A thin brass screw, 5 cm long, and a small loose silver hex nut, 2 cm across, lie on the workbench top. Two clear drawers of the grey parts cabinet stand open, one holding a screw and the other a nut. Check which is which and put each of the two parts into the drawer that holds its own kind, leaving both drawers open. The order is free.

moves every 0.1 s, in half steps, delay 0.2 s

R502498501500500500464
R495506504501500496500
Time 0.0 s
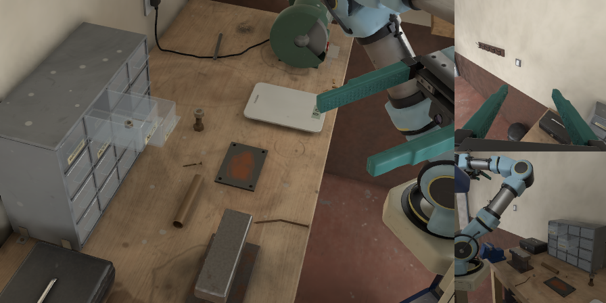C544 R532576338409517464463500593080e552583440

R485520506504502488500
R470540510508504479500
R456560515512508471500e488512506
R446576519511510468500e507502518
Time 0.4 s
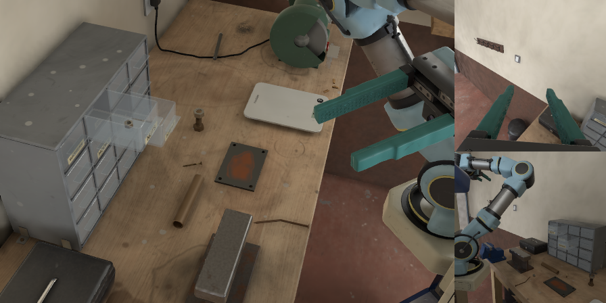C544 R529579339409524465464500593054e551584441

R441586519510512467500e505504516
R440590520507516470500e489512504
R438592519508516473500e475520496
R443592520506516479500
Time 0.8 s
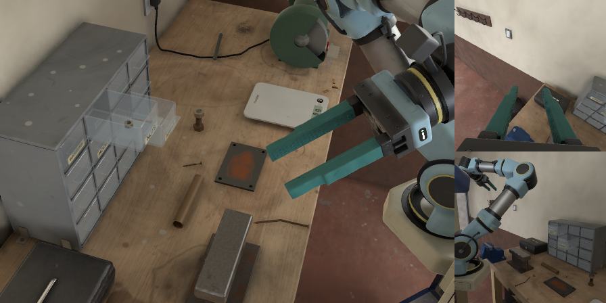C544 R517596342415546475472500596044e551585443

R446594519503518482500
R447596521502518487500
R449594522501518488500
R450594527502518491500e471530498
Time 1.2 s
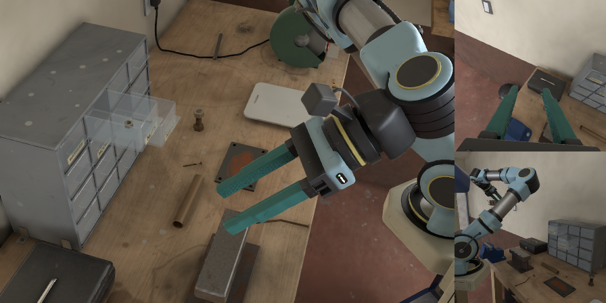C544 R504616346421560487484500599044e546590443

R453594530500518493500e470534500
R458594533501516496500e474534505
R461594538500516497500e477534510
R464592545500514500500e480536517
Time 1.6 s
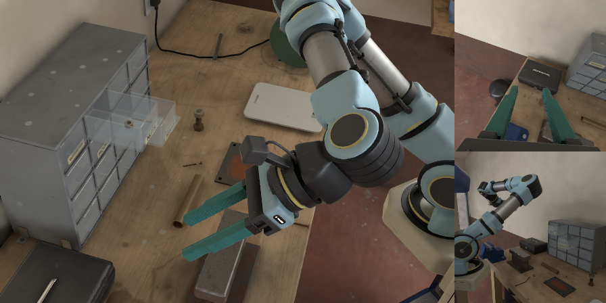C544 R493637352424565498498500600044e540596443

R469590552500514503500e482540524
R476588559500510503500
R480584567500508500500
R487578575499506502500
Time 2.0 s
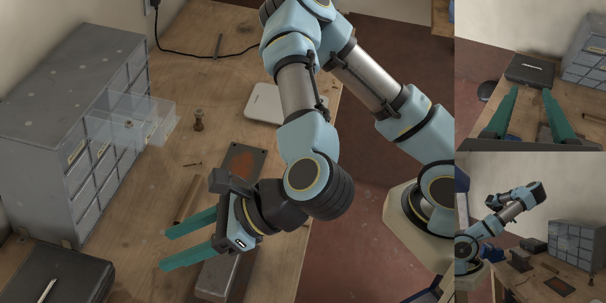C544 R486657362424564506508500600044e535604446

R492574581
R500566587502498501500
R505558591502496501500e540544590
R511552593500494500500
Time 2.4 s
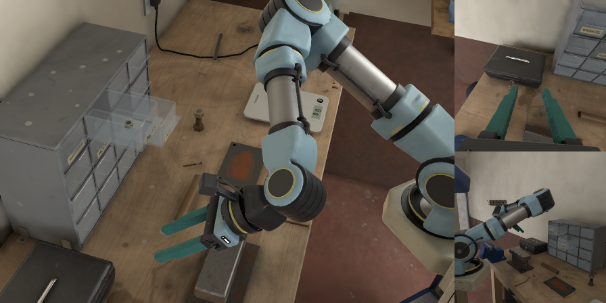C544 R483674378423563509511500599044e536612458

R513548597498492499500
R516544599500490497500
R517538600500488497500
R520534600500488497500
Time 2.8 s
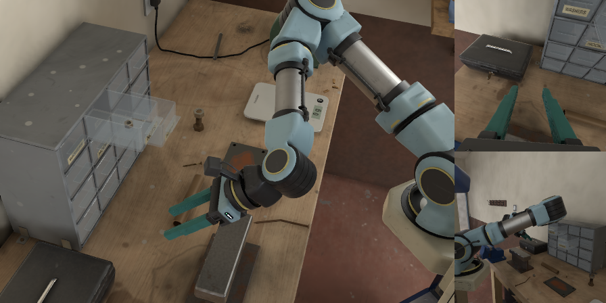C544 R484686399423564505506500600044e548621478

R522530601500488497500
R522528601501486496500
R521526603501486496500
R521526606500486497500e634504535
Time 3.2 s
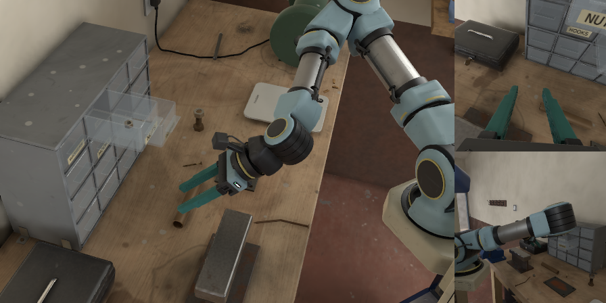C544 R488693420424565498497500600044e573627497

R522524604498486496500e623492519
R521524603499486494500e604478505
R518524603501488496500e577456490
R512526604501488498500e544422471
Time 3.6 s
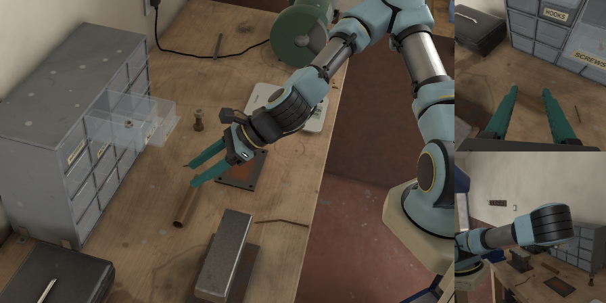C544 R493699443427568490486500599044e600628505

R509528604501490498500e510400457
R508526596500492500500e493422462
R503524582e484458478
R501524563
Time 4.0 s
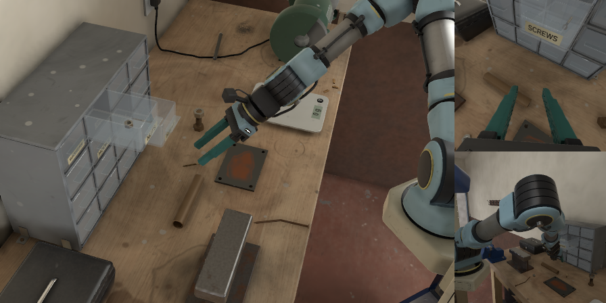C544 R495705465429569485478500598044e611613500

R496520545
R497512528502500501500
hold
hold
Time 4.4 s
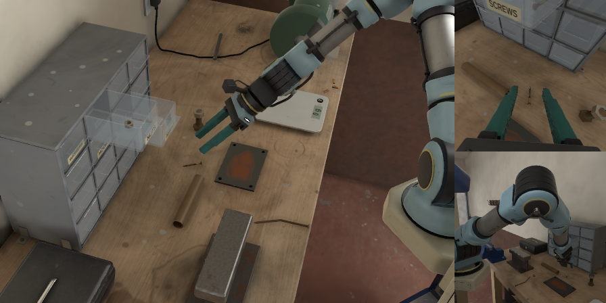C544 R494710477429569483477500597044e608608497

R501498498
R500498500500500500482
R495506496
R488518493
R482534491500498500500
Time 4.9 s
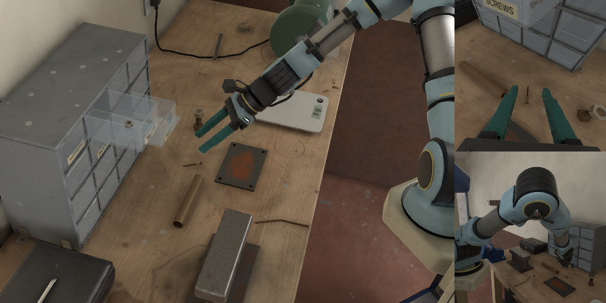C544 R494710478429568483477500597044e608609498

R477550490500496500500
R482554491500496500500
R489548494
R496534499
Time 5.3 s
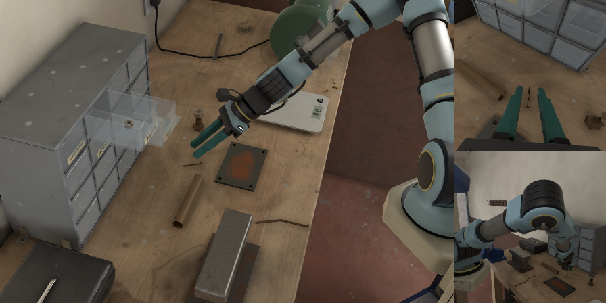C544 R490717476429568482475500597026e605618502

R500524500
R501512498
R501504498
hold
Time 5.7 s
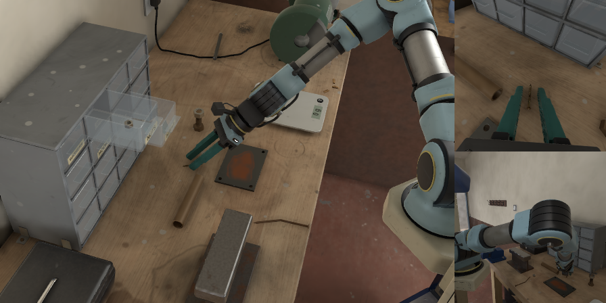C544 R489726476429568482475500597026e603627505

hold
R500500500500500500495
R500502500
R500502503500500500495
hold
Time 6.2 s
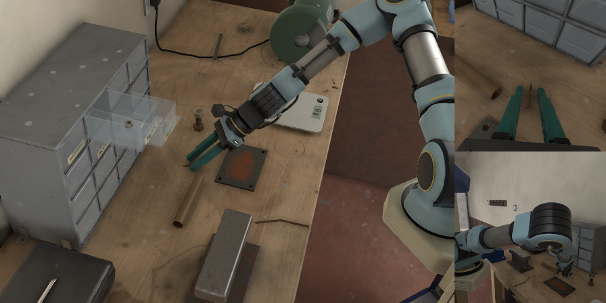C544 R489726476429568481475500597023e603628506

R499502502500500500495
hold
R501502498500500500496
hold
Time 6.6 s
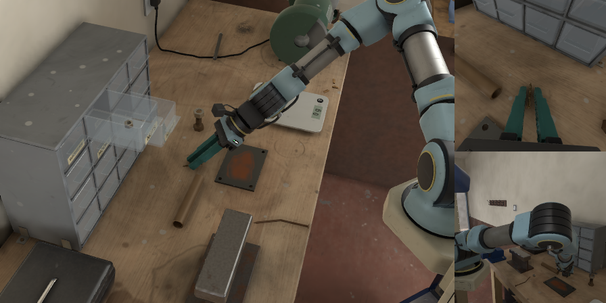C544 R489726476429568481474500597013e603628506

R501502498500500500497
hold
R500500500
R507486498501500498497
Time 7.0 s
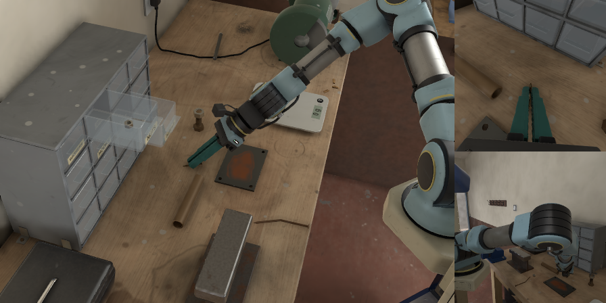C544 R489726476429567481474500597004e604629506

R518468493501502498500
R527442488500510500500
R529426484499518502504e551460485
R522424484500522503500e529436474
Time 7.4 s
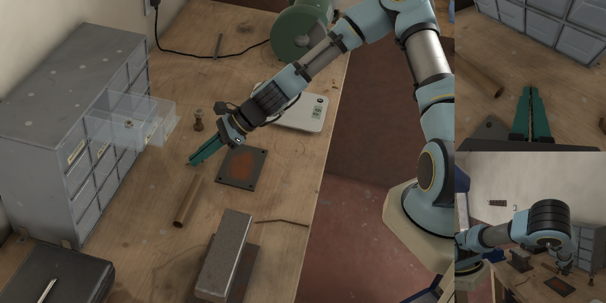C544 R491723475429568482475500597003e605626505

R514430485499522504500e505420464
R506432485498524506500e494418458
R502422481500528507500e493418452
R494406478500530507500e491412441
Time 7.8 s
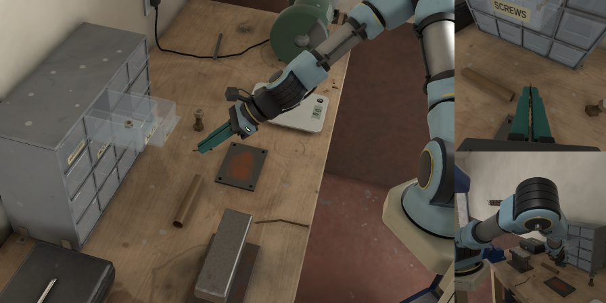C544 R495708472426567492489500599003e612613500

R489398474499530504500e476386412
R485398474500528500500e467372383
R479404474499524494500
R474408478497520490500
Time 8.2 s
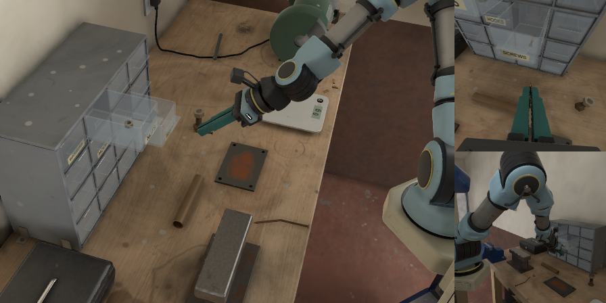C544 R495690468423564508510500599003e609592486

R466428482497514490500e460414356
R461450488499508492500e458450396
R459466494498504493500e457470420
R458468496499504494500e455478424
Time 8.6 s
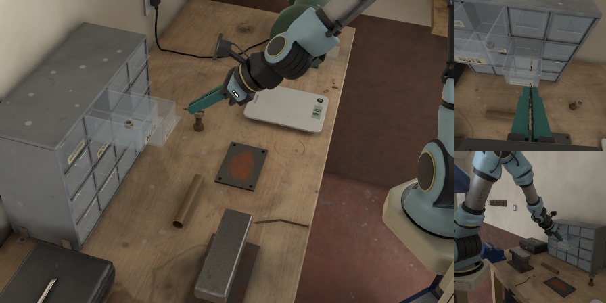C544 R489672463429568518525500597003e602568455

R447474498500504497500e453492450
R438484503500504497500e454508495
R444496505
R459500504
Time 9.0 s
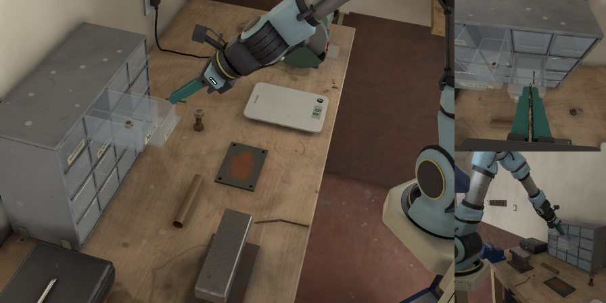C544 R479665462433571520528500596003e592564440

R478498503
hold
hold
hold
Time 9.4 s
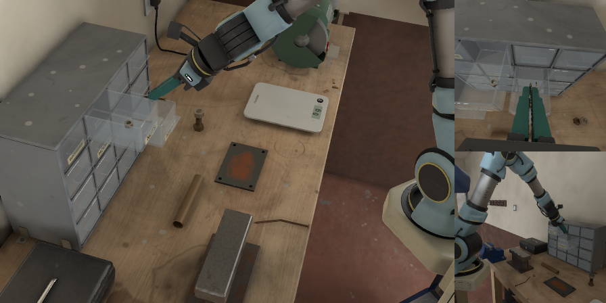C544 R470665463434572520529500596003e586567445

hold
hold
hold
R502498501
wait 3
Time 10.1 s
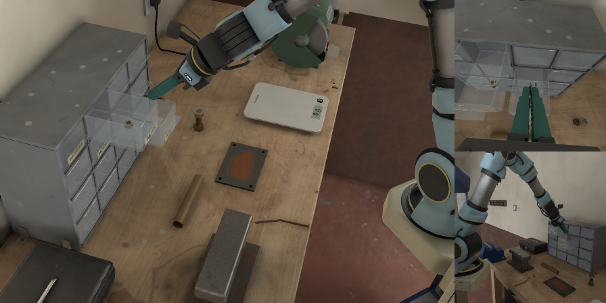C544 R470665463434572520529500596003e586567445

R485514506
R468532513
R454556518
R449568522
R460572517
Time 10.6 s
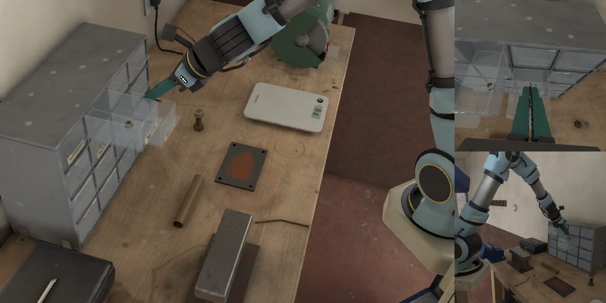C544 R467668465434572520529500596003e582570448

R477564510
R491546506
R496530502
R501514498
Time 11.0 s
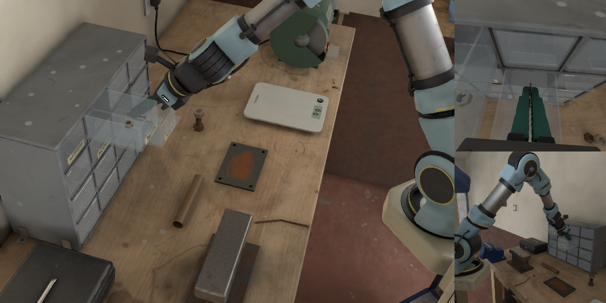C544 R458683468434572520529500596003e570581459

hold
hold
hold
hold
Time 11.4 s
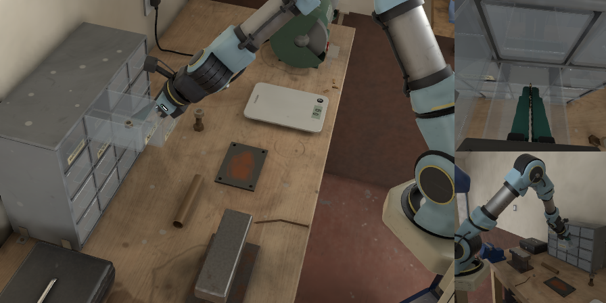C544 R458687468433572520529500596003e569584463

hold
R500498497
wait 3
R500498500500500500517
hold
hold
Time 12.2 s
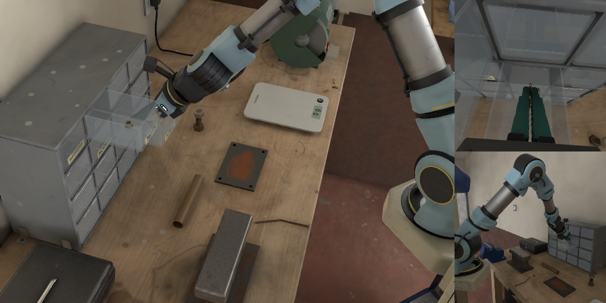C544 R457687468433572520529500596003e569584463

hold
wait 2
R503498500
hold
hold
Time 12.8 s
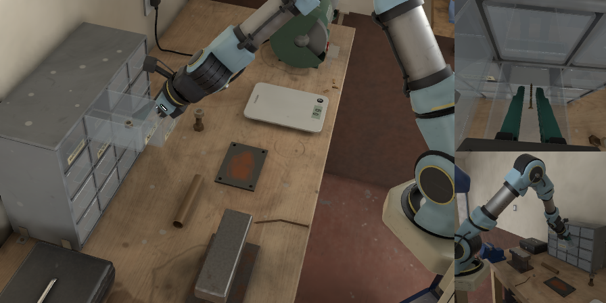C544 R457687468433572520529500596020e569584463

hold
R507480498
R516460495e524470475
R530432490
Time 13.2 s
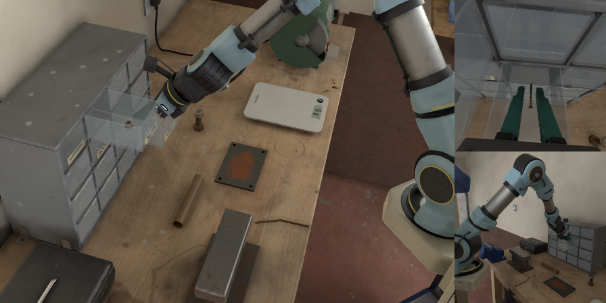C544 R458687468434572520529500596020e569584463

R540416487
R557410480500498500500
R571422478
R574452478500494500500
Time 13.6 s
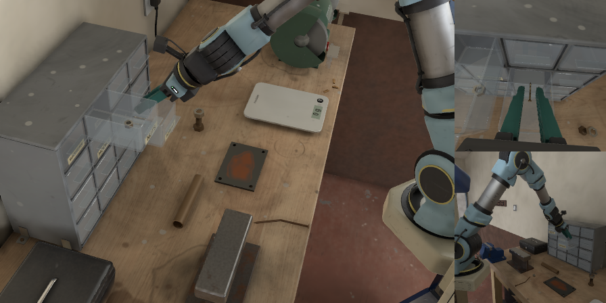C544 R465672466433572520529500596020e577574452

R567482477500488500500
R563496479500486500500
R565508476498482499500
R572524471498474499500e562502531
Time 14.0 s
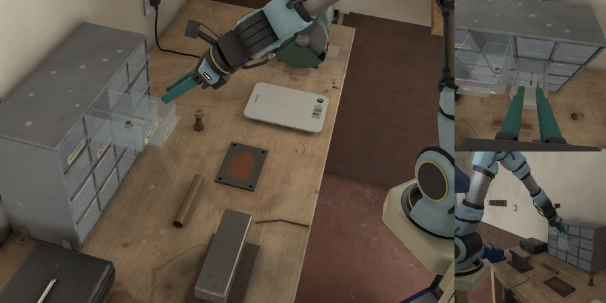C544 R480664461432572516523500597020e592564439

R574538471498468499500e556508545
R564552465500464500500e530510537
R555566466500462500500e500510527
R548572466501460498500e478512529
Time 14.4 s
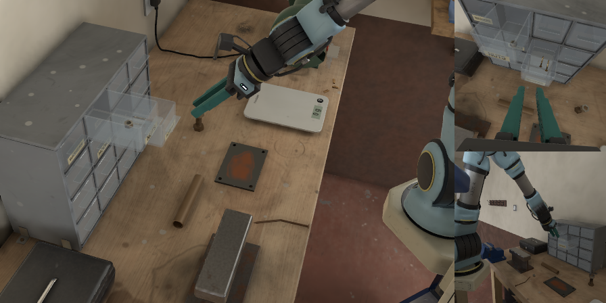C544 R495669455430572503504500600020e604563441

R548574466500460497500e475520544
R550576467500460497500e481530566
R552582467500460497500e489544584
R555584463500460500500e491554593
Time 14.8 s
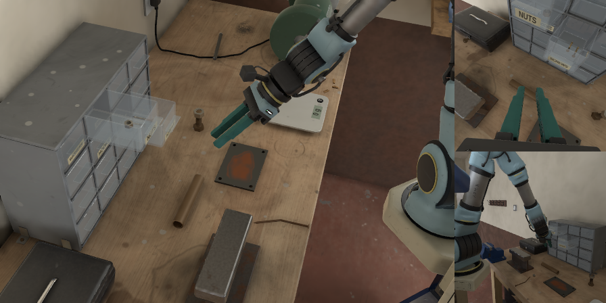C544 R505684448433572483475500597020e601565448

R556588462500464500500e488560593
R552580467500470497500e488560583
R546570469500478497500e488554566
R535554476501488498500e488542546
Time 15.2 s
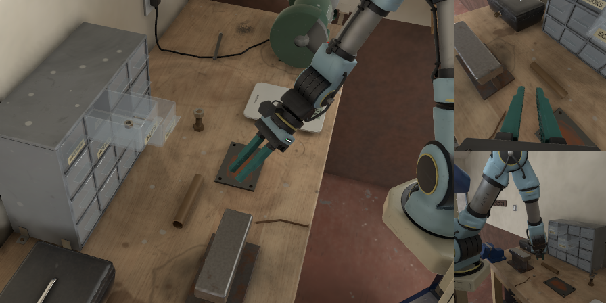C544 R517702440440572465449500586020e599576467

R525538484
R513518492501498498500
hold
hold
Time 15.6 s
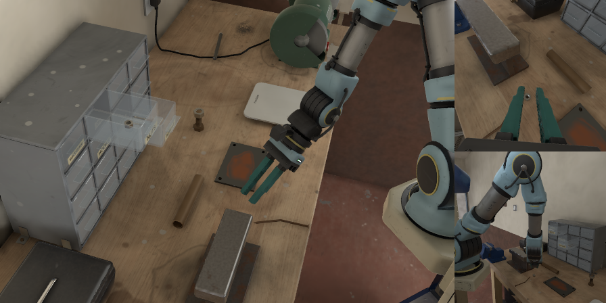C544 R523713436443572460443500582020e596585478

R496516495500498500508
R493536490500496500500
R491548488500496500500
R493548492500496500500
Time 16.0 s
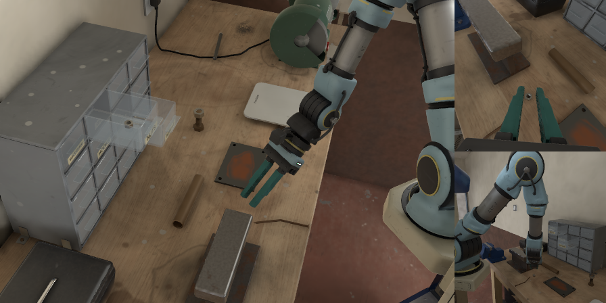C544 R523715435444573460441500581026e594587479

R498540496
R500526500
R500512500
hold
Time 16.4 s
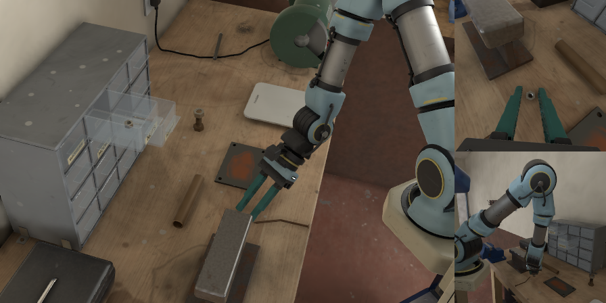C544 R522725434445572458439500579028e584595483

hold
hold
R500500500500500500495
R500502500
R500502500500500500495
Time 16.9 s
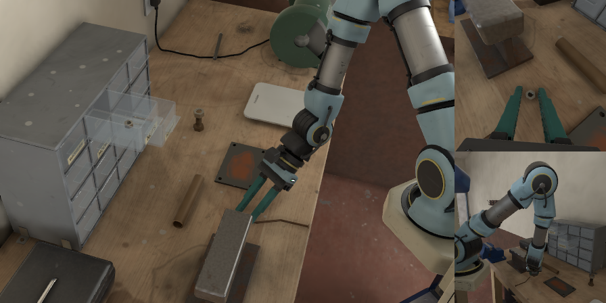C544 R522726434445573458439500580028e582596484

R500500500500500500495
R500500500500500500495
R500500500500500500495
R501498498500500500495
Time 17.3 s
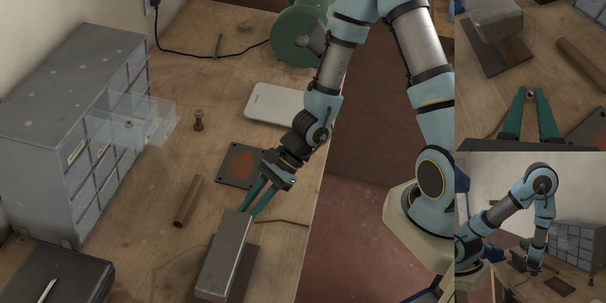C544 R522726434445573458439500580017e582597484

hold
R500496500500500500495
R500482500500500500504
R497460500e534470488
R490434500501504498500e550450473
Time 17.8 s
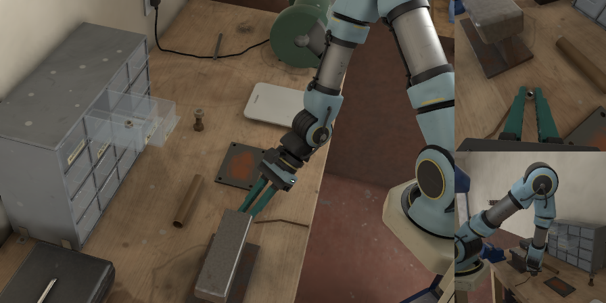C544 R522726434445573458439500580016e582597484

R483412500501510498500
R476404499502520497500
R467406500504528495500
R462416501504534495500
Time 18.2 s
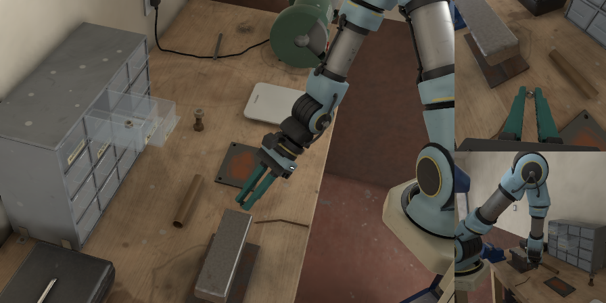C544 R519713434445574461442500582015e592586477

R462426501502536494500
R462432501502536494500
R462434504502536494500
R463436502501536496500
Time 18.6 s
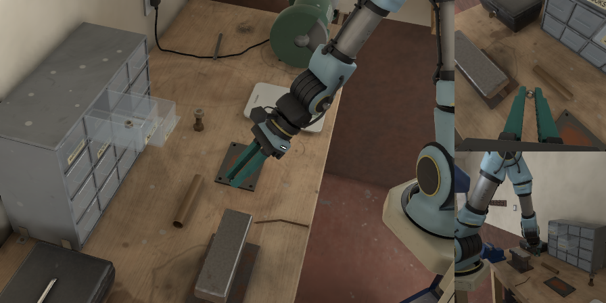C544 R512696434441577476463500593015e596569455

R463434502500538497500
R460428503500538500500
R456422505500536500500
R452414504500534503500e517486443
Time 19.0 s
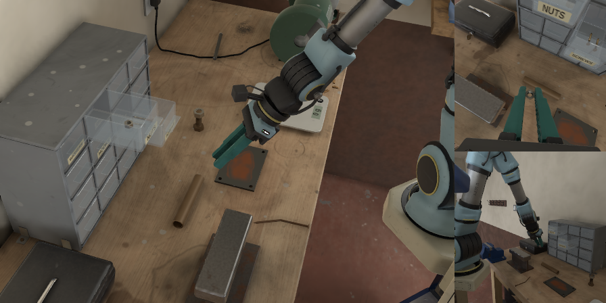C544 R504682435440580494490500599015e600562438

R449408505501532508500e510486433
R443406503502526511500e503490440
R440412507503520512500e496494459
R444436505503512510500e485500486
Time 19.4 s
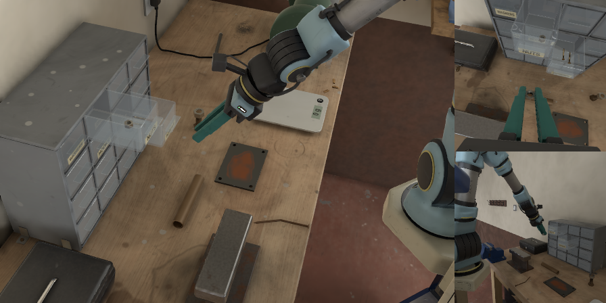C544 R494664436439579510516500599015e603559426

R451462506502506507500e479504512
R455476506501504506500e476508529
R457476508501504506500e474508531
R447480511502504504500e466512539
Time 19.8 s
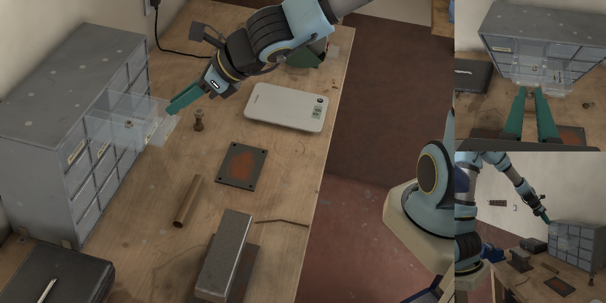C544 R481650437435574517526500597015e601559423

R436486512e450520550
R438496509500502503500e450522547
R454500508e459518534
R474500505e475510516
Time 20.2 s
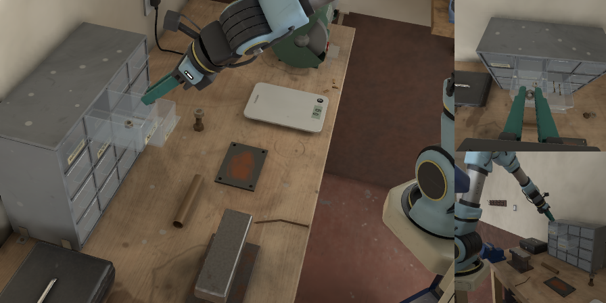C544 R470647439434573520528500596015e593562432

hold
hold
hold
hold
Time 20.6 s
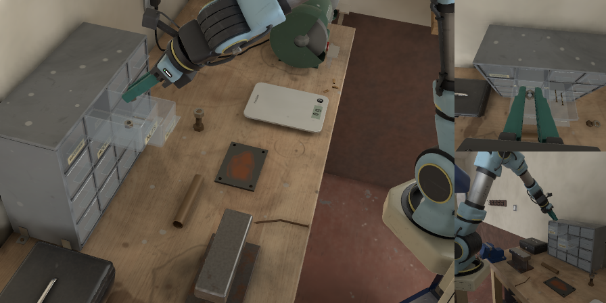C544 R463647440433572520529500596015e587564437

R485514506
R468530513500498500500
R452554517
R451570519500498500500
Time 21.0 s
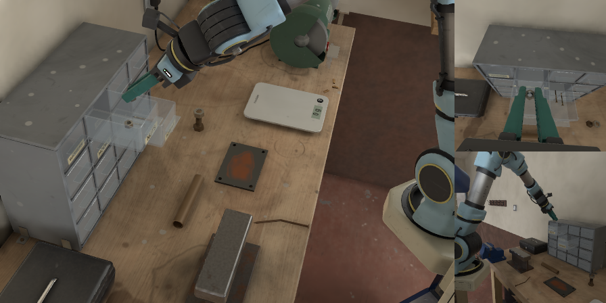C544 R462648440433572520529500596015e585565438

R462572514
R478560509
R490544503
R497530500
